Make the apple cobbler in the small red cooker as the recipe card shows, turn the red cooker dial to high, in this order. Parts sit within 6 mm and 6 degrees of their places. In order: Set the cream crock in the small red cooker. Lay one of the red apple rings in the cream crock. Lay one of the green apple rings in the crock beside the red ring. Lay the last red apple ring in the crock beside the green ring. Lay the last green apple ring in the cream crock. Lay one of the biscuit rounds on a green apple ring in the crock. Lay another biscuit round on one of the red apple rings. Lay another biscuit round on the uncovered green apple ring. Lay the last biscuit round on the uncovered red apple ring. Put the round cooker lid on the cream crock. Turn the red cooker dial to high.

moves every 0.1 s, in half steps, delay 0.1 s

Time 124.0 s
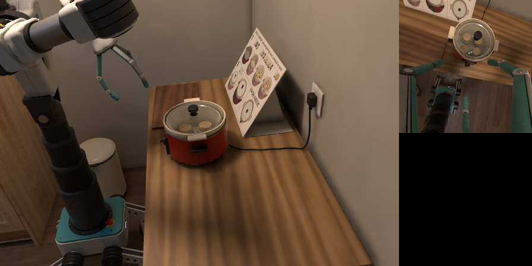C536 R435633509541591496481504402126t500431700i560535700m440535700e448550437

done
